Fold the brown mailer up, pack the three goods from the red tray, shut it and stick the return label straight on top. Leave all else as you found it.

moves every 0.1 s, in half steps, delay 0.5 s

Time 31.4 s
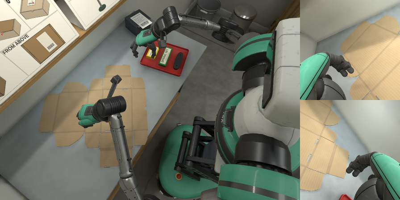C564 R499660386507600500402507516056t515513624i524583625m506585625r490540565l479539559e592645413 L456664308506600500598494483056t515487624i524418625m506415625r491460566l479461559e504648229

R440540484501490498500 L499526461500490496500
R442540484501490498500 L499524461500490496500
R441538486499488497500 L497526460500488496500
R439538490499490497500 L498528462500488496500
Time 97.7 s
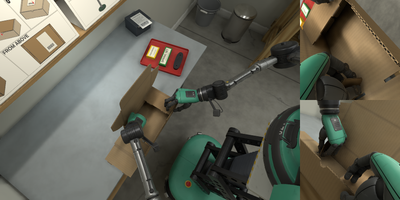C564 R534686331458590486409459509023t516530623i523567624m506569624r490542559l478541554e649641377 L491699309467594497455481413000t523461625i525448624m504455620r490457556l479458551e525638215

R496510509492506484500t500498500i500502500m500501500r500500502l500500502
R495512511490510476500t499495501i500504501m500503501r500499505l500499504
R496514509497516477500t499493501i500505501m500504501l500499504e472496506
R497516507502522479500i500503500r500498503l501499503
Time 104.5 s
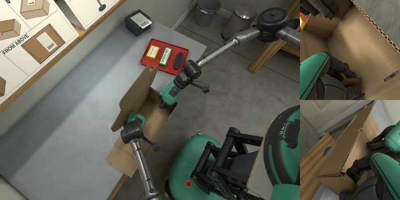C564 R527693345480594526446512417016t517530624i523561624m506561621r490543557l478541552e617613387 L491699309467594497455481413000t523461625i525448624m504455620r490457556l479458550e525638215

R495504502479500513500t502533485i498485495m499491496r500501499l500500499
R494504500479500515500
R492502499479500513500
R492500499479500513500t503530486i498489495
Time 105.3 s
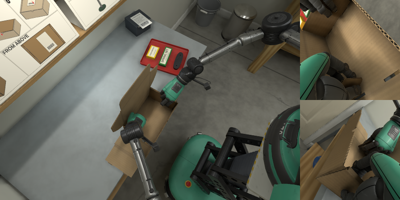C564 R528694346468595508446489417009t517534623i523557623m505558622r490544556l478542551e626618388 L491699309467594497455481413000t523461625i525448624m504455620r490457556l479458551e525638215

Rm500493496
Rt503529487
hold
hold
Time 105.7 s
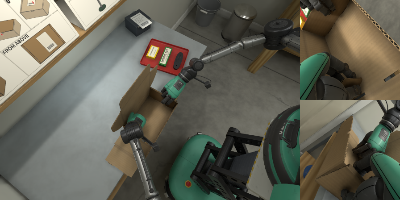C564 R528693347461592496448474419008t517535623i522557623m505558622r489544556l478542551e632624387 L491699309467594497455481413000t523461625i525448624m504455620r490457556l479458551e525638215

Rm500492495
Rt502522491i500493497m500494496
Rt500508498i500498499m500498499r500500499
Rt500499500i500501500m500501500r500500501
Rt500499500i499501500m500501500r500500501
Rt500499499i499502500m500502500r500500501
Rt500500499i500503500m500503500r500500499
Rt500499499i500504500m500504500r500500499
Ri500502500m500501500
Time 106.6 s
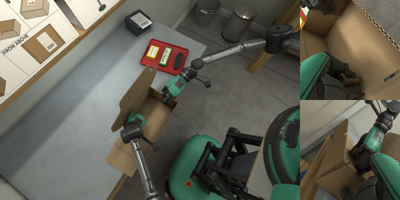C564 R528693347457590491449467420009t517534623i523557623m506559622r490544557l478542551e635628385 L491699309467594497455481413000t523461625i525448624m504455620r490457556l479458551e525638215

R494500500500500500500t499500500
R493500497508498492500e479476509
R490496494515498485500
R487494495521498481500
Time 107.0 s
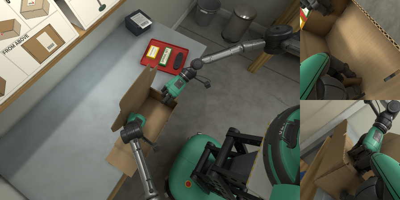C564 R527693346457590490449467421015t517530623i522559623m506561622r490544557l478542551e635629385 L491699309467594497455481413000t523461625i525448624m504455620r490457556l479458551e525638215

R489494495520498484500t500503499
R494496500505500498500t499504499
R498498504491502511500t499505499
R500500506488502512500t499507498
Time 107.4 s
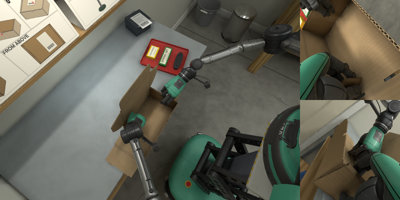C564 R527693346458591491449469420019t517528623i522561623m506562622r490544557l478542551e633627385 L491699309467594497455481413000t523461625i525448624m504455620r490457556l479458551e525638215

Rt500507498
Rt500507498
Rt498498501i502504502m501503503r500496509l501497509
Rt498496502i502502502m501501503
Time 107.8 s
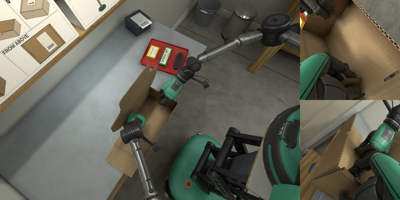C564 R526692346467594501448482417022t517525623i522561623m506562622r490544557l478542551e627620387 L491699309467594497455481413000t523461625i525448624m504455620r490457556l479458551e525638215

Rm500499502
Rt500498501i500497501m500496501
Rt500499500i500496500m500495500
Ri500495500m500495500
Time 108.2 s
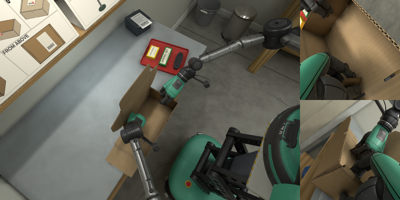C564 R526692346461592497448475418019t517528622i522561623m506562622r490544557l478542551e630623387 L491699309467594497455481413000t523461625i525448624m504455620r490457556l479458551e525638215

Ri500494500m500494500
Ri500495500m500495500
Ri500494500m500495500
Ri500494500m500495500
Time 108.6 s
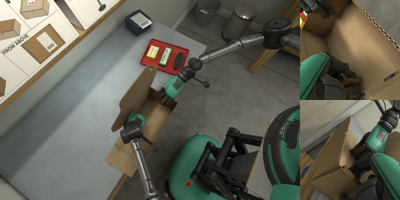C564 R526692346461592497448475418024t515524624i524563625m506562625r490540566l478539559e630623387 L491699309467594497455481413000t523461625i525448624m504455620r490457556l479458551e525638215

Rt500506499i500498499m500498499
Rt501519496i498493496m499493496r500500498l501501498
Rt503531490i497488494m499487492r500500497
Rt504537485i496484492m498483490l501500497
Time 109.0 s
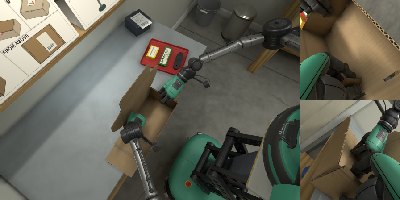C564 R526692346461592497448475418018t515523624i524556626m506555626r490540566l478539560e630623387 L491699309467594497455481413000t523461625i525448624m504455620r490457556l479458551e525638215

R496500500503500499500t505535485r500500497l501500498
R494500498509500495500t505534485m502484490r500500497l501500498
R495502496515500491500l500500498
R495506496518500488500r500501497l500500498e465460507
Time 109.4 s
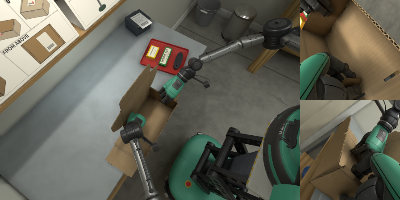C564 R526692346461592497448475418009t515527624i523551624m506552625r490540565l478539559e630623387 L491699309467594497455481413000t523461625i525448624m504455620r490457556l479458551e525638215

R495506496521500487500l500500498
R495508496521500485500
R495510496520500484500m499485491r500501498l500501498
R497510497519500486500
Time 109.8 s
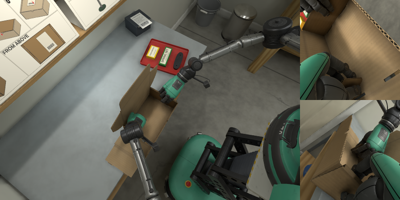C564 R526692347463593500448479417004t515531623i522549624m506550624r490540561l479540556e629621387 L491699309467594497455481413000t523461625i525448624m504455620r490457556l479458551e525638215

R497512497521500487500
R497516497523500486500t503535484m499487492r500501498l500501499
R498516499521500487500
R501514503502500496500i497488494m499489494r500501499l500501499
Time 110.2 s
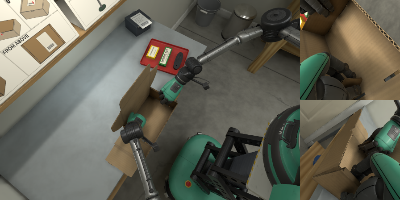C564 R526693346471595513446495416003t515530624i522548624m506549623r490541559l479540553e621613388 L491699309467594497455481413000t523461625i525448624m504455620r490457556l479458551e525638215

R503510508481500509500
R505510509473500513500
R505510509476500512500
R505510509478500510500
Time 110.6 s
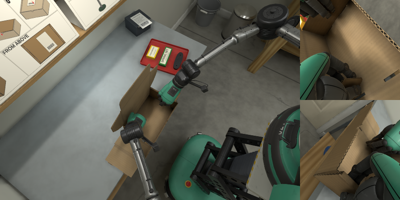C564 R526693346480594527447513416003t515530624i522548623m506547623r490542557l478541552e614610386 L491699309467594497455481413000t523461625i525448624m504455620r490457556l479458551e525638215

R505510509480500511500
R505510509480500511500
R503508508480500511500
R503508508481500509500m498486492
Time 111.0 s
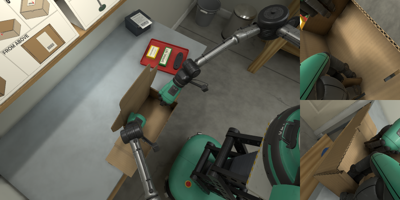C564 R526693346476595520446504416003t516529624i526547623m507548623r490543556l478542551e618611387 L491699309467594497455481413000t523461625i525448624m504455620r490457556l479458551e525638215

R503508508481500509500
R503508508480500511500t503533485i493486493m498484490
R503508508480500511500
R501506507486500507500i494484492m499482489
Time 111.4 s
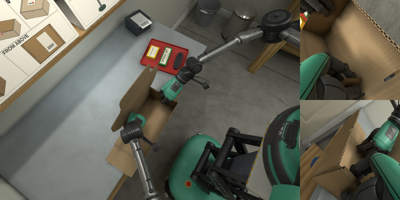C564 R526693347467594507447487416003t516531623i526548624m507549624r490543556l478542551e625617388 L491699309467594497455481413000t523461625i525448624m504455620r490457556l479458551e525638215

hold
Rt505530487i497482491m498480488
hold
hold
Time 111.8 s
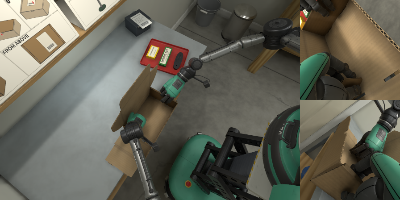C564 R527693347460591494448472419003t515532623i525550624m506551625r490543556l478542551e632624387 L491699309467594497455481413000t523461625i525448624m504455620r490457556l479458551e525638215

R498506504
R498506504501500498500
R497504501510500491500
R497504503518498484500e464454513
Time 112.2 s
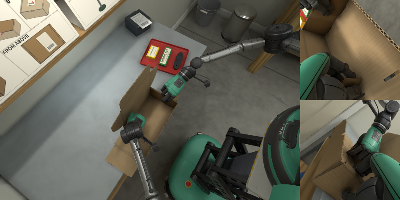C564 R527693347457589489450466421003t514533623i523551625m507552626r490543556l478542551e634628385 L491699309467594497455481413000t523461625i525448624m504455620r490457556l479458551e525638215

R496506505514492478500
R497506507502488475500
R499512508491490470500
R498516510485496468500
R499520508486500472500
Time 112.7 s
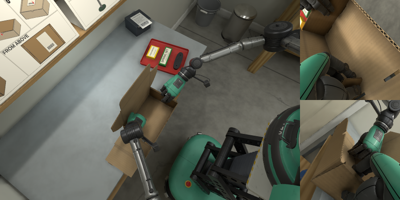C564 R527693347460591494448472419003t515533623i524551625m507552626r490543556l478542551e633626386 L491699309467594497455481413000t523461625i525448624m504455620r490457556l479458551e525638215

R501524509488500478500
R501526509t504532485i495484492m497483490
Rt503525491i496488494m498488493r500500501
Rt501509498i498496499m499496498
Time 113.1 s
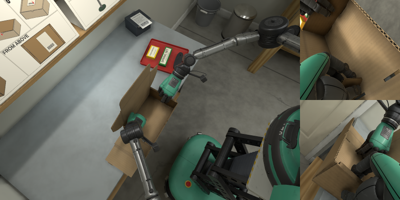C564 R526693347478597491450480416003t515533623i524551625m507551625r490543556l478542551e624621386 L491699309467594497455481413000t523461625i525448624m504455620r490457556l479458551e525638215

R503528508495502491500t500499500i500501500m500501500
Ri501501500m500501500
Rt500499499i501502499m500501499
Rt500498500i500502500m500502500
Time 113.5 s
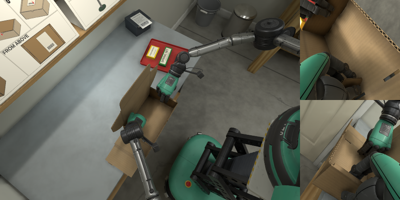C564 R526692347486598486449481416003t515532623i524550625m507550625r490543555l478542551e619621384 L491699309467594497455481413000t523461625i525448624m504455620r490456556l479458551e525638216

Rt501495500i500507500m500507500r500499502l500499501
Rt501495501i500509500m500510500r500498504
Rt501498501i500508500r500497509l501498505
Rt500502500r500497512l501499504
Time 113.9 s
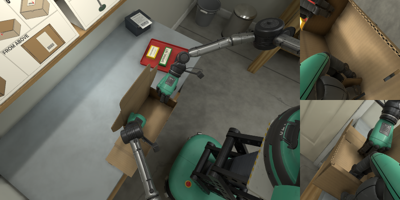C564 R526693347487598485448481417008t514530623i524553625m507553625r490544555l478542551e619621384 L491699309467594497455481413000t523461625i525448624m504455620r490456556l479458551e525638216

Rt500504500r500498512l501499506
R500530506t500504500r500499511
R497532503m499500500r499501511l501499504
R497534503r499501511l500500502
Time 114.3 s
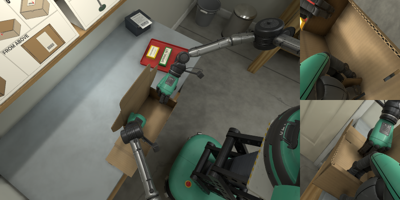C564 R527693347487598485448481417020t515525624i524560625m507561625r490543556l478541552e619621384 L491699309467594497455481413000t523461625i525448624m504455620r490456556l479458551e525638216

Rr500502511
Rr500502511
Rr500502511l501500500
L499522497t498472487i496511495m501505497
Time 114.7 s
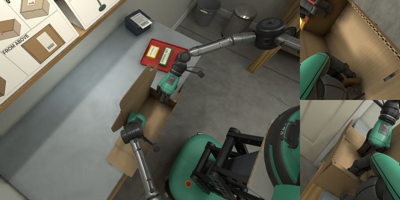C564 R527692348486598485448480417019t515529624i524563625m507563625r490539562l478539558e620621385 L491699309467594497455481413000t523461625i525448624m504455620r490456556l479458551e525638216

L498512499t499490497i499504499m500502499
L497504501t500501500i501500500m500499500
L497502503t500501500i501499500m500499500
Rr500502511 L497500503t500498500i500500499m500500499
L497490503t500498500i500499500m500499500
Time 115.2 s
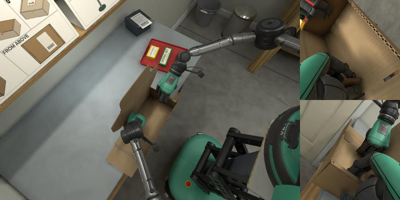C564 R527692348485598485448480417019t515530624i524563625m506563625r490539565l479539560e620621384 L491699309467594497455481413000t523461625i525448624m504455620r490456556l479458551e525638216

L497478503t500500499i500498500m500498500
L495458502t497506498i500491500m499489502r500502502l501501502
L496442500t494514498i499484500m500481504r500501503l501502503
L502424496t493518499i500481501m501479504r500502506l501502506
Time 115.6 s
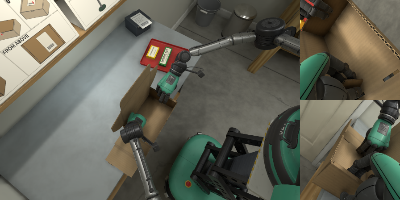C564 R527692348485598485448479417019t515530624i524563625m506563625r490539565l479539560e620621385 L491699309468595496455480413000t523464625i525447624m504454621r490456556l478458551e524638216

L509418495t495516500i499483501m502478502r500500504l500500504
L514432497503492497500r500500504l500501502
L520458500507482494500m501492500r500500502l500500502
L521482502509472493500r500500502
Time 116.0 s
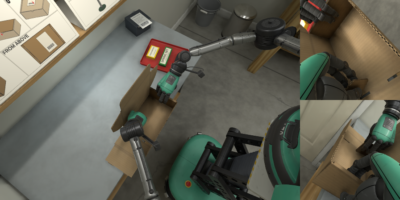C564 R527692348485598485448479417019t515530624i524563625m506563625r491539565l479539560e620621385 L491692309468594496455481413009t521467624i525441624m504447622r490458557l479459552e524636215

Rr499503511 L520496504512468492500r500500502l500500502e509502473
L520504504514466493500e512504472
L522506505514466493500r500501501l500500501
L522506505514466493500
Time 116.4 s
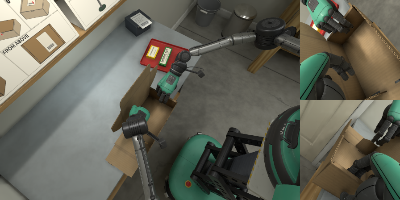C564 R527692348485598485448479417019t515530624i524563625m506563625r491539565l479539560e620621385 L495676308468595497458483411048t515485624i524421625m506422625r490458563l479461557e521632211

Rr499502510 L524506506515466491500r500501501
L524506506512466492500
L522506505512466492500
L522506505514466493500
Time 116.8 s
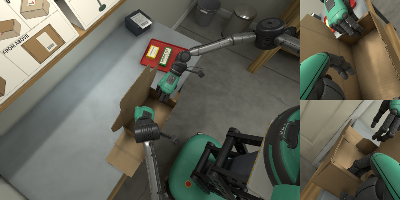C564 R527692348485598485448479417019t515530624i524563625m506563625r490540565l479539560e620622385 L501674308474596499479493402050t515486624i524421625m506421625r490458565l478461559e523632206

L523506503514466493500
Rr500502510 L524506506514466493500
L524506506514466493500
L524506506514466493500
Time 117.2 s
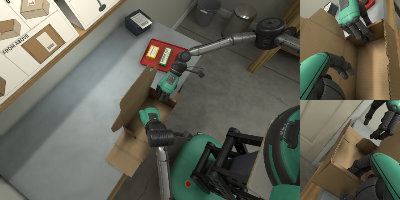C564 R527692348485598485447479417019t515530624i524563625m506563625r489539565l479539560e620622385 L507674309479598502504503400050t515486624i524421625m506421625r490460566l478461559e527635201

L522506505512466492500
Rr500502509 L522506505512466492500
L522506505514466493500
Rr501502509 L520510504514466493500
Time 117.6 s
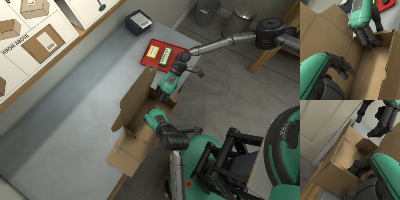C564 R527692348485598485447479417019t515530624i524563625m506563625r489539565l479539560e620622385 L514675309483598508529513405050t515486624i524421625m506421625r490460566l478461559e532640199

L514518504512470492500
Rr500502509 L507544505506482496500
L499564508
L486550512500498500500
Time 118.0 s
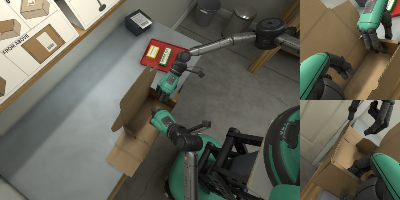C564 R527692348485598485447479417019t515530624i524563625m506563625r490540565l479539560e620622385 L520675310485598514553520417050t515486624i524421625m506421625r490460566l478461559e539646199

L475520513
L474506515
R499534497 L477502514
R499528497 L484502508
